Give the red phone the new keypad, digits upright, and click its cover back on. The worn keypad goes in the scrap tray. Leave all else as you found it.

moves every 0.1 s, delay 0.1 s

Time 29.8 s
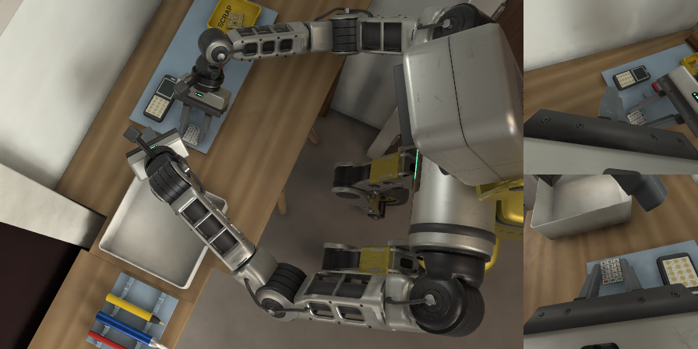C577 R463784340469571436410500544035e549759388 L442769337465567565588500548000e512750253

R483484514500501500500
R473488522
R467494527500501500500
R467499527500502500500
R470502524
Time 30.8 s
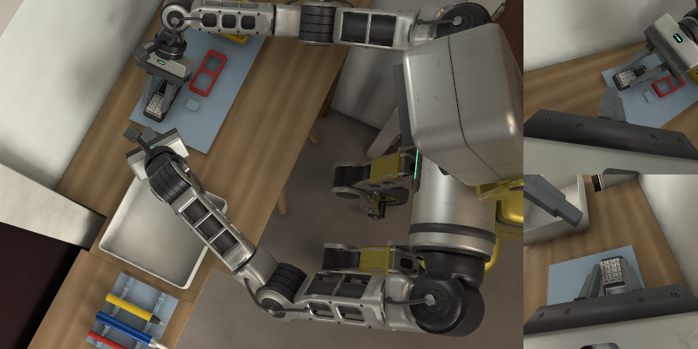C577 R443780356468571437411500546035e532742385 L442769337465567565588500548000e512750253

hold
hold
hold
R500501500500501500500
R499502500
R499502500500501500500
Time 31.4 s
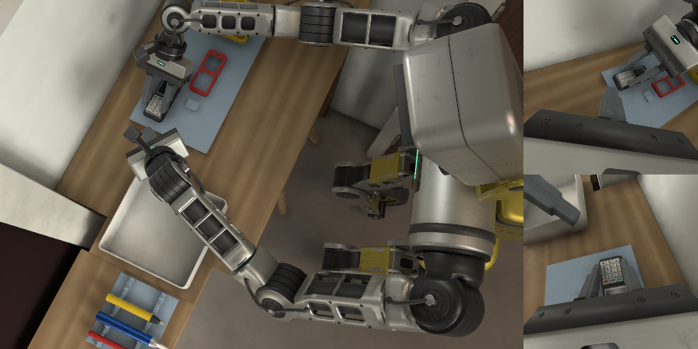C577 R443781356467571437412500547035e533743385 L442769337465567565588500548000e512750253

R500502499
R501503500
hold
hold
R500500500500500500510
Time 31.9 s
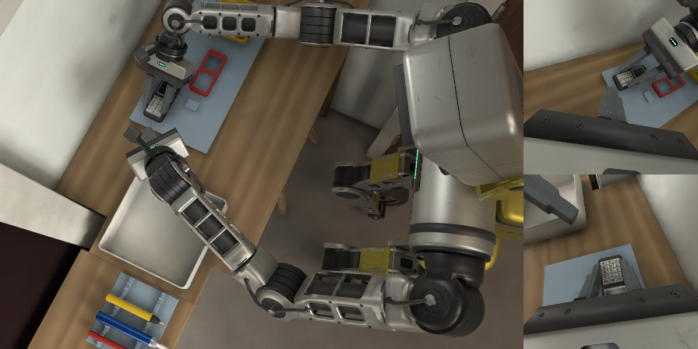C577 R443782356467571438412500547035e533743385 L442769337465567565588500548000e512750253

hold
hold
hold
R500499500
R500494500
R500489500
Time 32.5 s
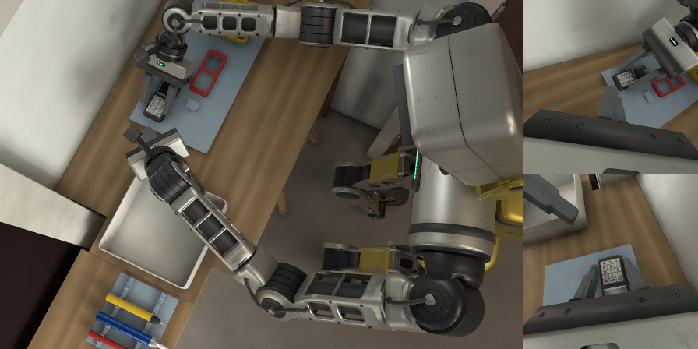C577 R443781356467571438412500547045e533743385 L442769337465567565588500548000e512750253

R500490500
R500495500
hold
hold
hold
R504491504500500500520e503503502
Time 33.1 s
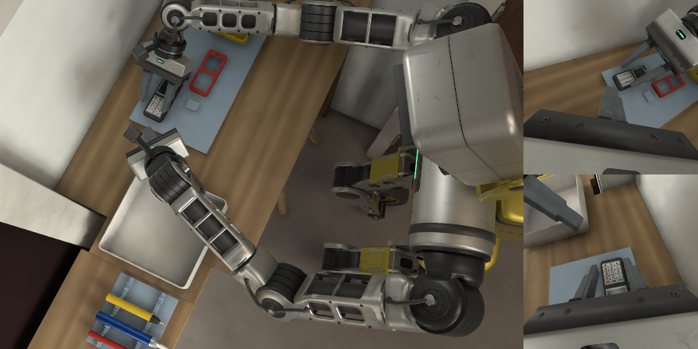C577 R443778356467571438412500547045e533742386 L442769337465567565588500548000e512750253

R510484509500500500521
R521488520
R531498528499499500500
R535503533
R536503533499499501500
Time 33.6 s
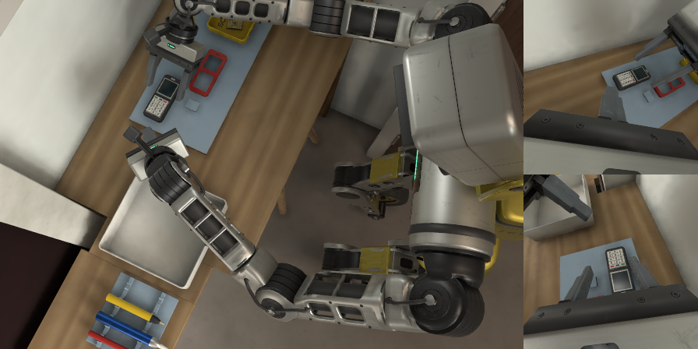C577 R453774366467570437412500547066e544748396 L442769337465567565588500548000e512750253

R536503533498498501500
R536503533
R532503529499499500500
R527502524e524504512
R519501517499499500500
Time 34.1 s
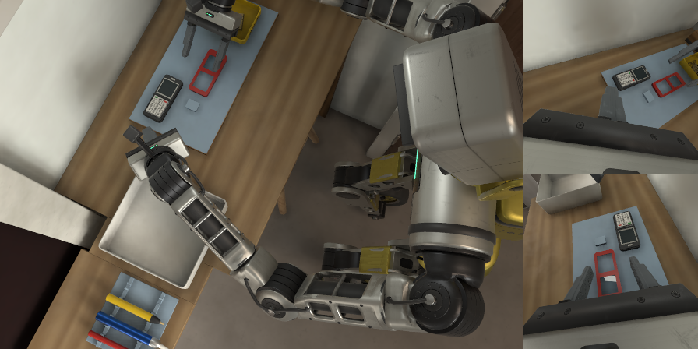C577 R470775382467569436411500545066e558751406 L442769337465567565588500548000e512750253

R512501511
R506501506
R502501503
hold
R500500500
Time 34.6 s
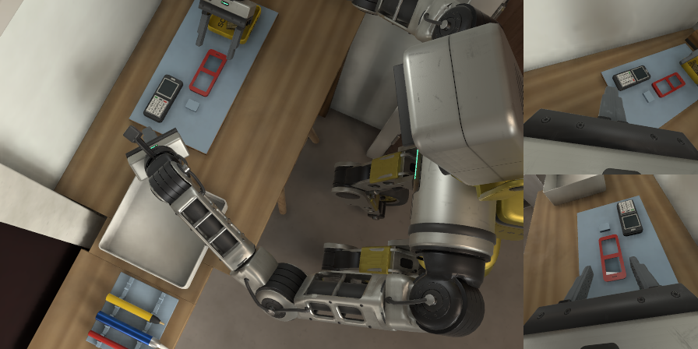C577 R476776387467568435410500545066e564751409 L442769337465567565588500548000e512750253

hold
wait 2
R498508497500500500497
R497516494500500500496
R498519494
R498517497
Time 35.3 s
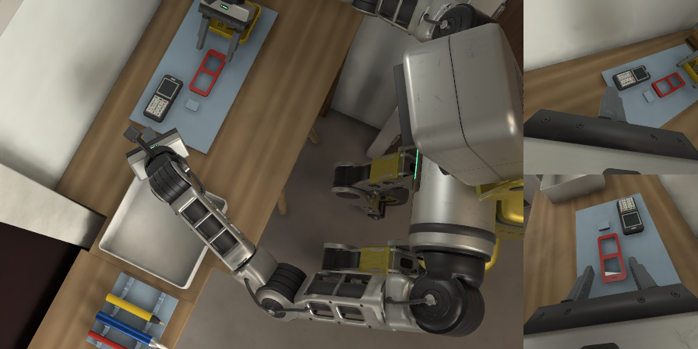C577 R476780386468568435410500544062e563753407 L442769337465567565588500548000e512750253

R499512499
R500507499
hold
R500501500
R500500500500500500460
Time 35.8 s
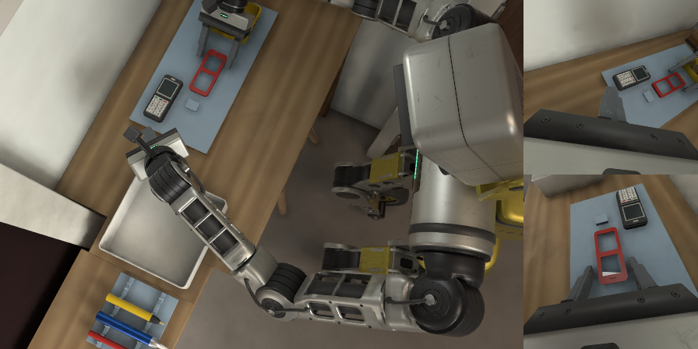C577 R475785385467568435410500544062e563754406 L442769337465567565588500548000e512750253

R500500500500500500460
R500500500500500500460
R500500500500500500490
R500499500500500500490
R500492500500500500490
R498484499
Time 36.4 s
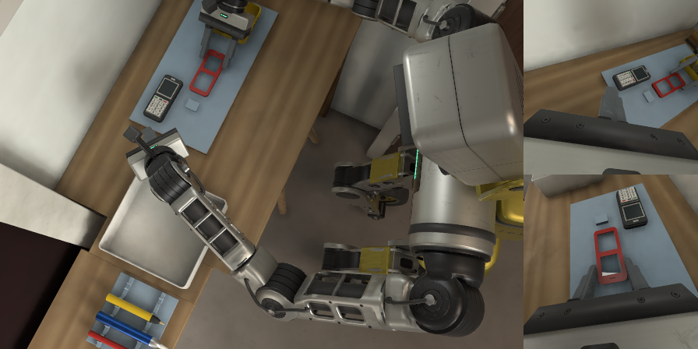C577 R475784385468568435410500544048e563754407 L442769337465567565588500548000e512750253

R489481494
R478482486500501500500
R467489480
R462496477 L501500501
R464500478 L509502508
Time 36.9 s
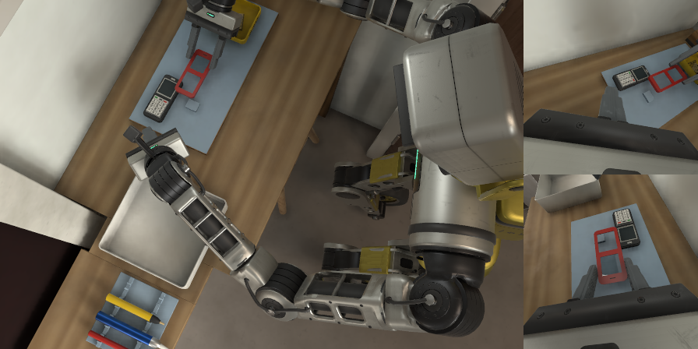C577 R464776379467568435411500545048e551749402 L442769337465567565588500548000e512750253

R468501481500501501500 L518504516
R474503485 L523505522500501500500
R481507488501501500500 L524505523
R489510494501501500500 L519504518500501500500
R496510498 L513503512
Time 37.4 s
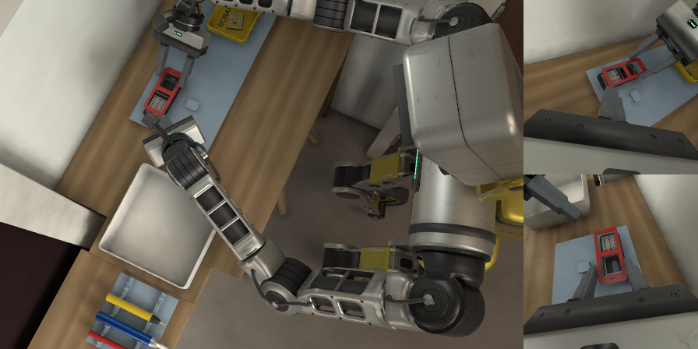C577 R451778370466568435411500546048e540745395 L451771346465567566588500547000e515753256

R499507500 L507502506
R500504500 L504501503
L501500501
hold
hold
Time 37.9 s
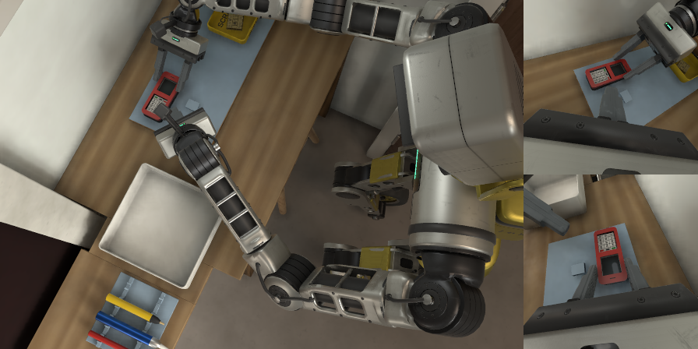C577 R450781370466568436411500546048e539746393 L455772349466567566589500547000e516754258

R500500499499500500500
R500501499
R500503500
R500505500
R500504500
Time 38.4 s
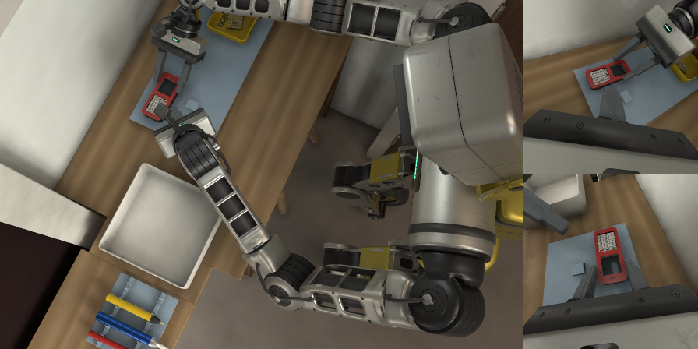C577 R450782370466568435411500546048e539746393 L455772349466567566589500546000e516754258

R500503500
hold
hold
hold
L496503509
L491506518
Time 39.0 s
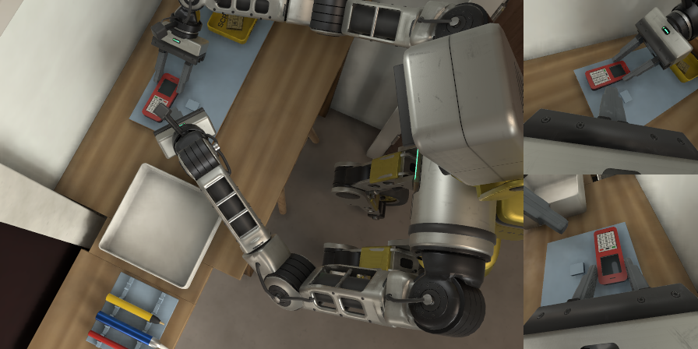C577 R450783369466567435411500546048e539746393 L455772350466567566588500547000e516754258

L487508526
L484510530
L485511529
L488512523500500501500
L493513513
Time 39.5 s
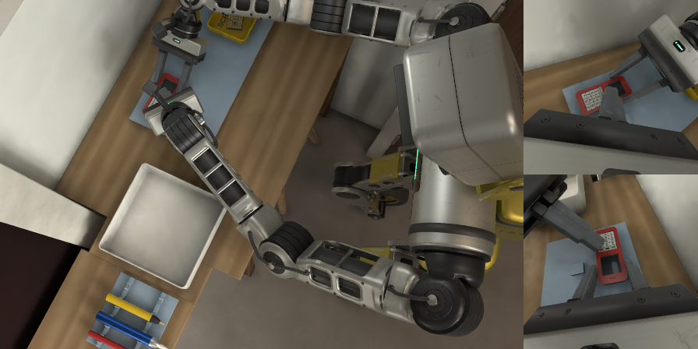C577 R450783369466567435411500546048e539746393 L447777365466567566589500546000e514744275

L497512506e499493506
L498511501
L499510500
R500503500 L500510500
L500513499
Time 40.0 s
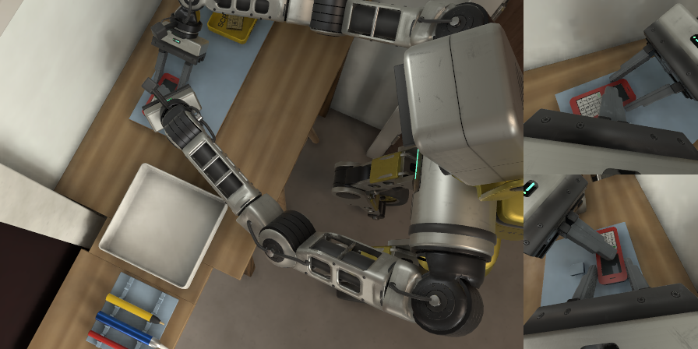C577 R450783369466568435411500546048e539746393 L446781367465566567589500546000e514742277

R500503500 L500516498
L501518498
R500503500 L501518497
L502517496
R500502500 L501512495
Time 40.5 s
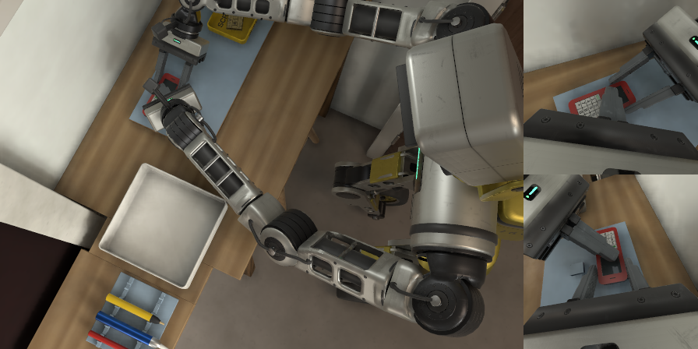C577 R450783369465567435412500547048e539746393 L446782367464564568589501546000e514742278

L501504495
R500501500 L502493495
L503482493
R500499500 L509478482
R500498500 L515483470
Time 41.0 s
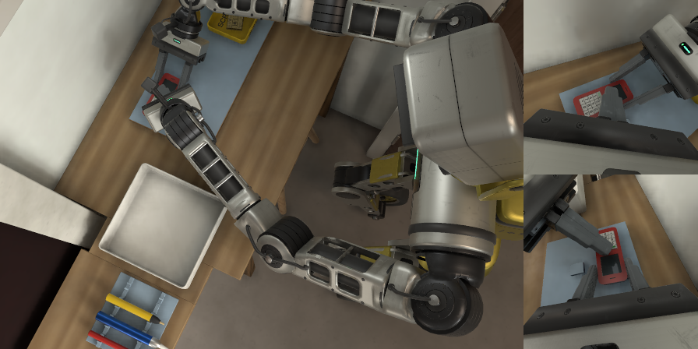C577 R450783369466568435411500546048e540746393 L448776363465566566589500546000e513745271

R500496500 L516489467
L515492473
R500497501 L511495481
L506498487e504508489
L503499493
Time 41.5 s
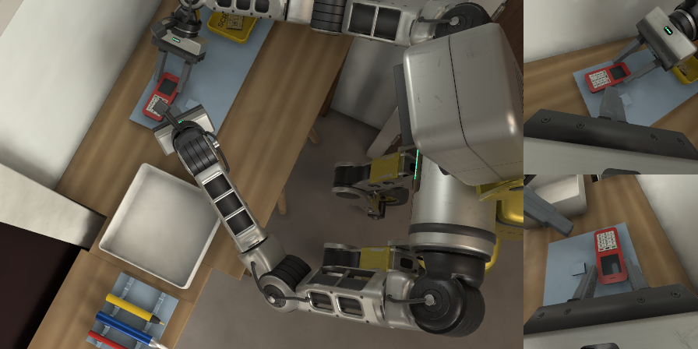C577 R450782370466568435411500546048e540746393 L455772350465567566589500547000e514752256

hold
hold
hold
L501500500
hold
hold
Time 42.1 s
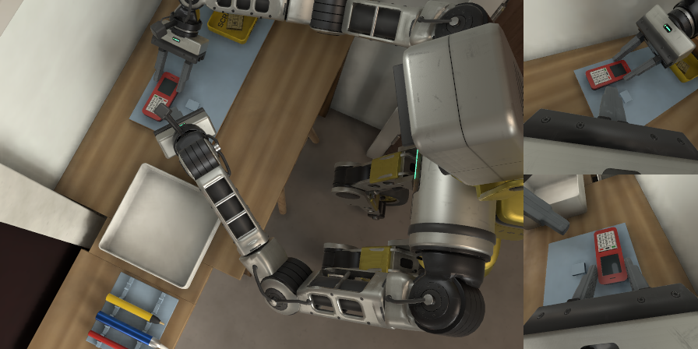C577 R450782370466568435411500546048e540746393 L455771349465567566589500546000e515752256

hold
R500502500
R500504500
R500504499
R500502499500500500516
R500501500
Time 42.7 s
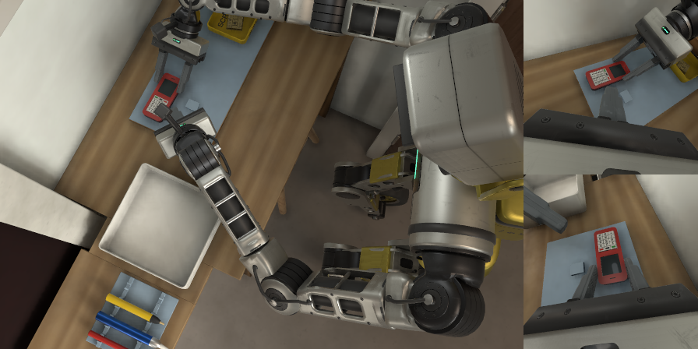C577 R450783369466568435411500546060e540746393 L455771349465567566589500546000e515752256

R500501500500500500500
hold
R500498501 L501499499500500500514
R503489504e502501502 L506496496
R508478506500500500507 L512491492500500500524
